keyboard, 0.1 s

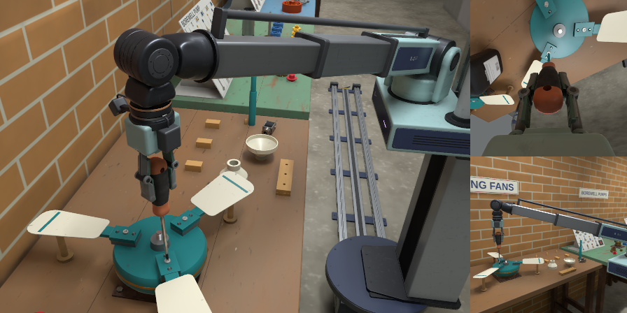R -122 443 592, 0 100 0, 65 0 76, 34. Base. Camera 1601, 1 54 84, 100 -2 0

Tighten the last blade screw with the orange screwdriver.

> f2 x9
